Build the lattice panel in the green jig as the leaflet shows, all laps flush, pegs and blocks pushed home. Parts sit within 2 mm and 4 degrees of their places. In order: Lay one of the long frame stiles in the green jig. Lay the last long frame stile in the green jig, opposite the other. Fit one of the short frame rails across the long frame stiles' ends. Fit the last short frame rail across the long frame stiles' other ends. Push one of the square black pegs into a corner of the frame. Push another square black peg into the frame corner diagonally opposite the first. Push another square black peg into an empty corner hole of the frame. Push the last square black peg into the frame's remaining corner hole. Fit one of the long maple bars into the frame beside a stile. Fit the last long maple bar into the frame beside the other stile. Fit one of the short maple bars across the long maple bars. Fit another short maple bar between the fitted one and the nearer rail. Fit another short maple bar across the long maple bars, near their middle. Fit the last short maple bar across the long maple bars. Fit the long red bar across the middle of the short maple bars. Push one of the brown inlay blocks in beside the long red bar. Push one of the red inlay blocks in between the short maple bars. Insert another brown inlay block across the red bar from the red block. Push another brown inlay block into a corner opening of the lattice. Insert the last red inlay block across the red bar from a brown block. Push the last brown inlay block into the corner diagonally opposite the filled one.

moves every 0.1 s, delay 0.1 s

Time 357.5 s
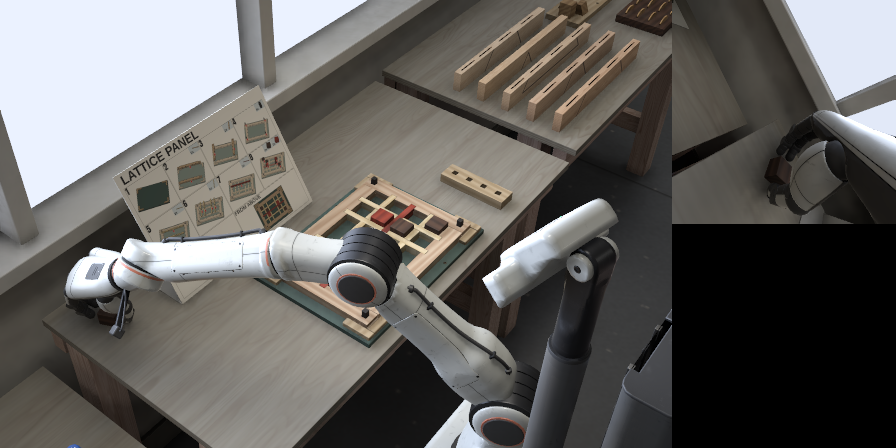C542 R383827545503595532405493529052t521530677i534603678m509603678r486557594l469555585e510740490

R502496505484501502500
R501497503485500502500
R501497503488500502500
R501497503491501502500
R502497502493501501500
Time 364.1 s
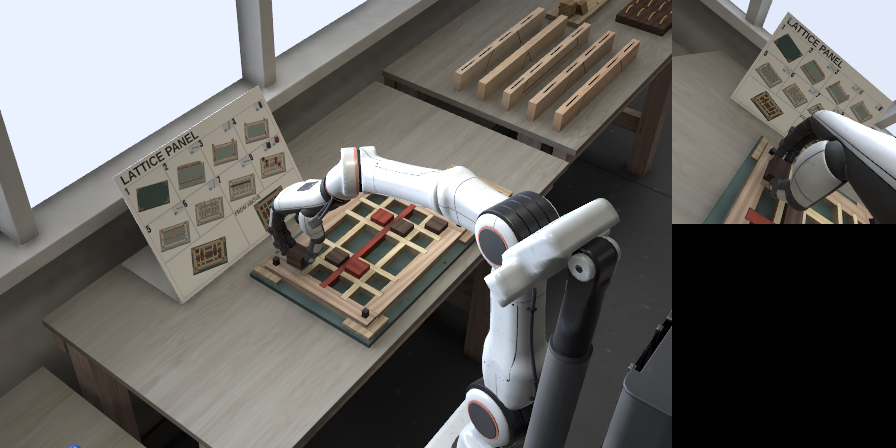C542 R478813577499600499421500561034t521538676i534593678m509595678r486560580l469559572e564714480

R502506506
hold
hold
hold
hold
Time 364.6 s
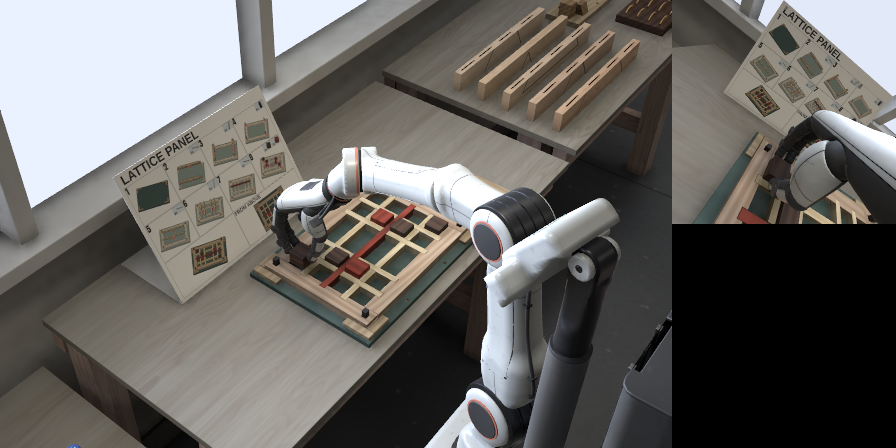C542 R479815579500600499422500562034t522538676i534593678m509594677r486561580l469559572e563714483

hold
R500499499
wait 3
Rt501514497
hold
hold
R500502503501502501500
R499505506501503501500
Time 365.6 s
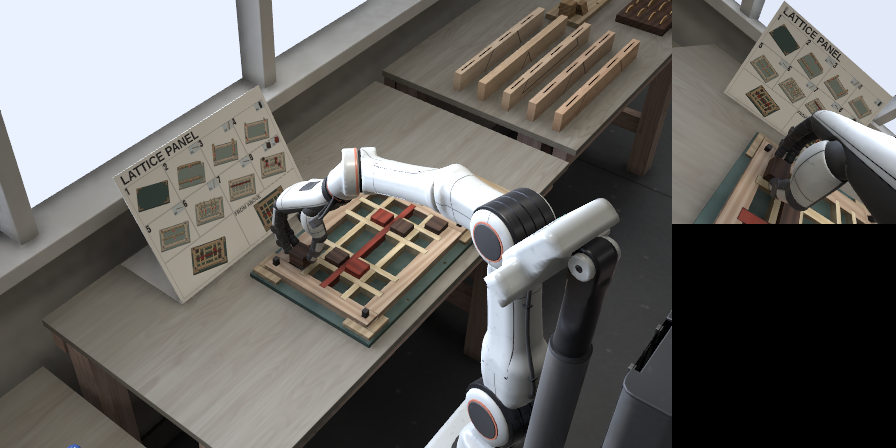C542 R479815579500600499422500562034t522538676i534593678m509594677r486561580l469559572e563714482

R500506504500502500500
R500504502
R500503501
R500503501
R501503500
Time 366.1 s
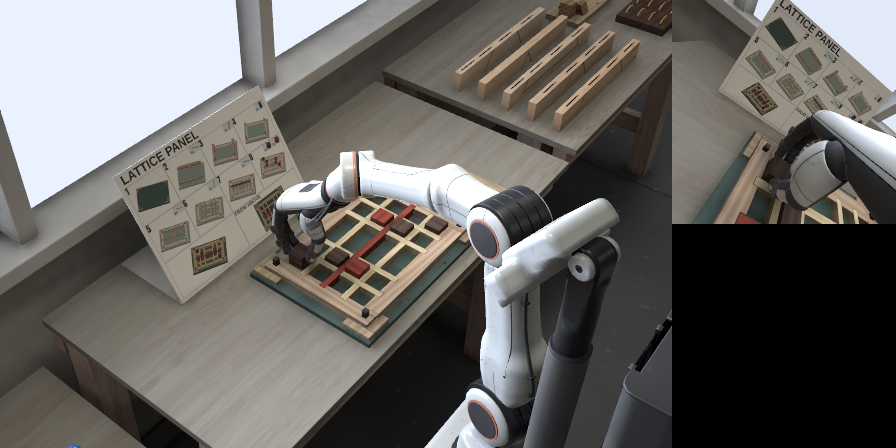C542 R478818581499600500423500564034t522538676i534593678m509594677r486561580l469559572e561714484

R501504499
R501506499
R500507500
R500506500
hold
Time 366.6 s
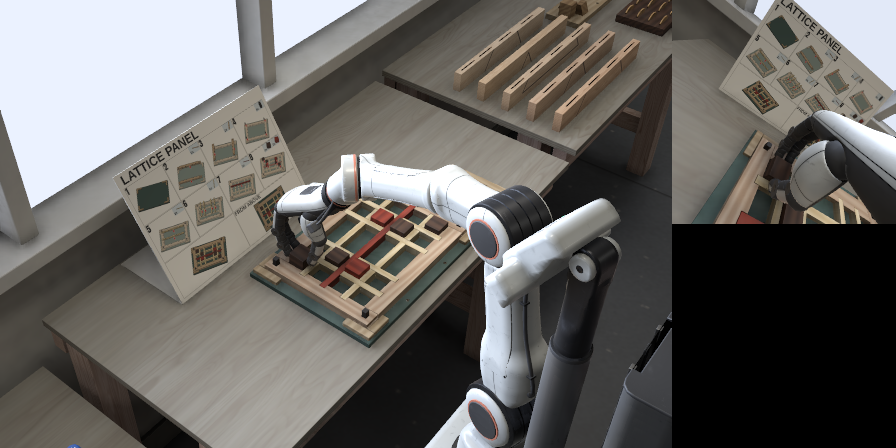C542 R479819581499600500424499564035t521537677i534592678m509593677r486561580l469559572e561715485

Rt501516496
hold
R500499500
hold
Rt501512497i499494498m500497499
Rt500504500i500498500m500499500
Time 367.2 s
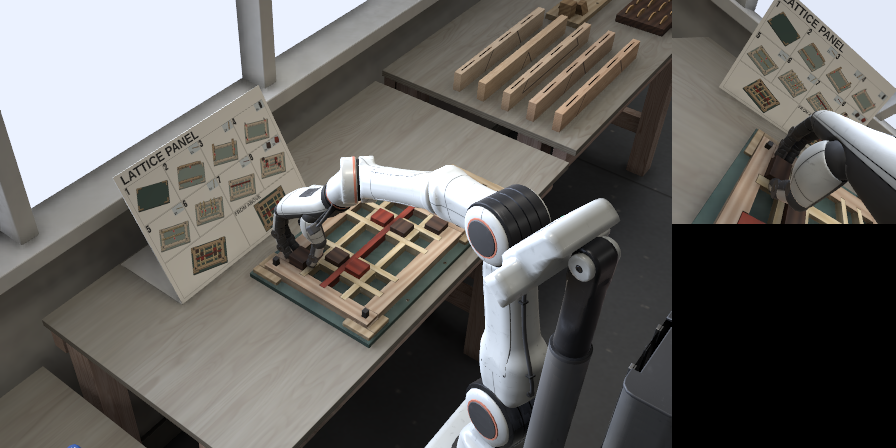C542 R479821581500600500423500564034t521537677i534593678m509594677r486561580l469559572e561715485

Rt500499500i500501500m500501500
Rt500499500i500501500m500501500
Rt500499500i500502500m500502500
Rt500498500i500503500m500503500
Rt500495500i500507500m500506500r500499502l500499502
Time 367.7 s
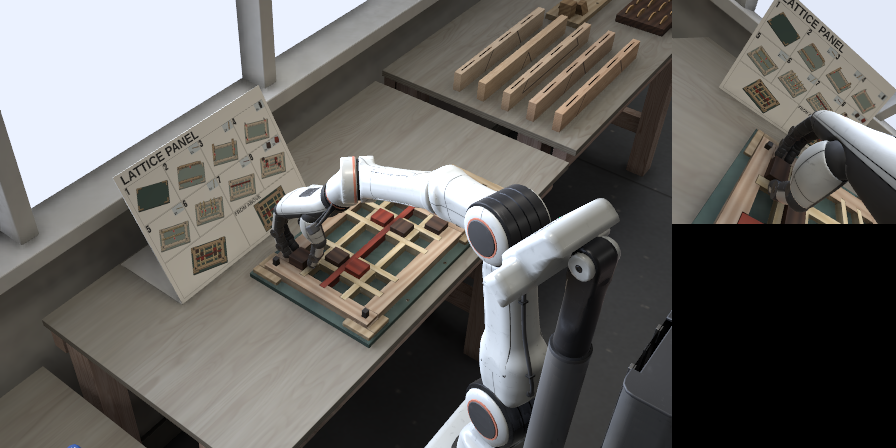C542 R478821581499600500423500564039t521535677i534595678m509596677r486561580l469559572e561715485

Rt500496500r500496504
Rr500498508l501497507
Rr500499506l501499505
Rr500500504l501499503
Rr500500503l500500502
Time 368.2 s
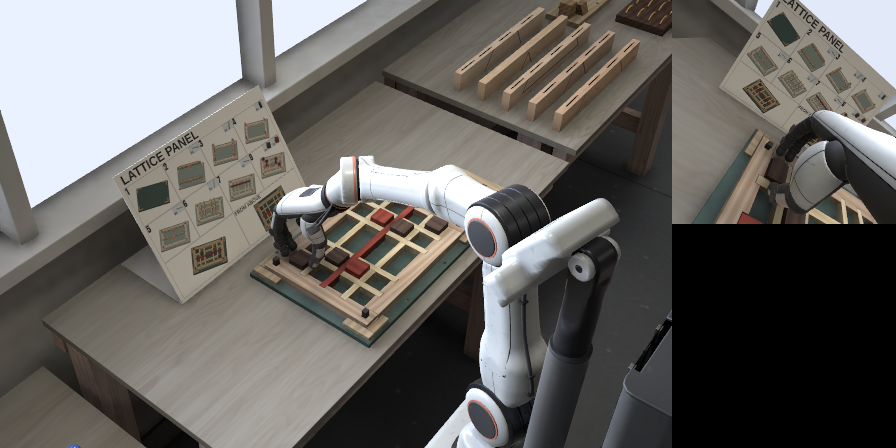C542 R479821581499600500423500564049t521531677i534601678m509601678r486558587l469557579e561715485

Rr500500503l500500502
Rr500500503l500500502
Rr500500503l501500502
Rr500500503l501500502
R501495500l501500502
R501490500l500500502
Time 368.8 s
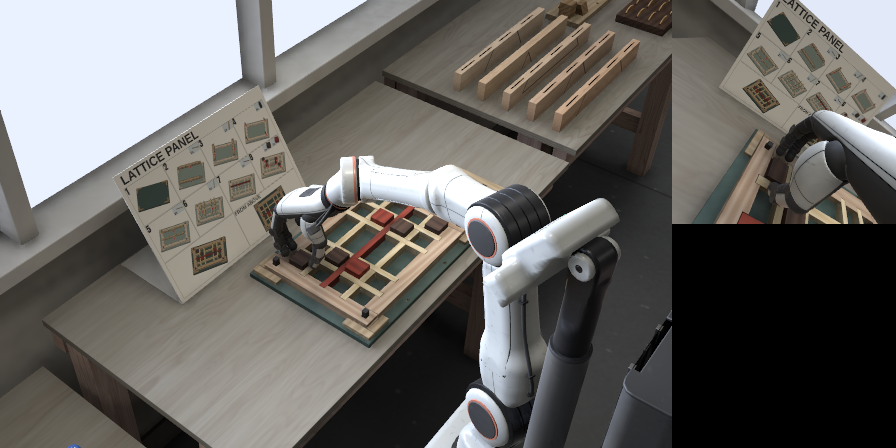C542 R479821581499600500423500564049t521531677i534601678m509601678r486558592l469556582e561715485

R501484499l500499502
R503483497
R509487491
R515494486l501500500
R516501485
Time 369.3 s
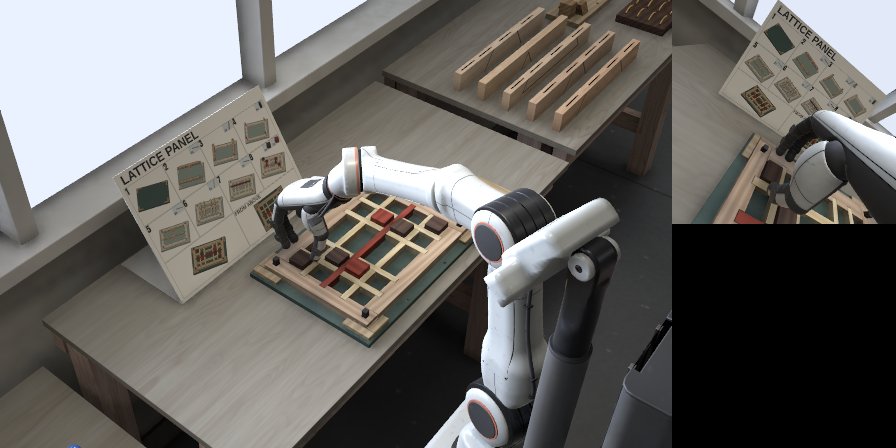C542 R480814580499600500423499564049t521531677i534601678m509601678r486558593l469555585e563714481

R512505489
R507508494
R503509498
R500508499
R500507499
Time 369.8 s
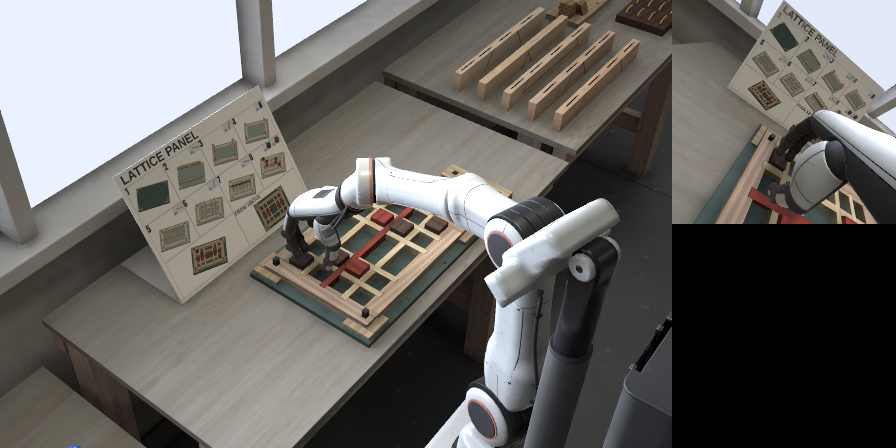C542 R485817575499600500423499564049t521531677i534601678m509601678r486558593l470555584e567713477

hold
R501501500
hold
Ri499501500
Rt500498500i499503500m500503501
R501496500t500493500i499510500m500508501
R501490500t500487500i500517500m500514500
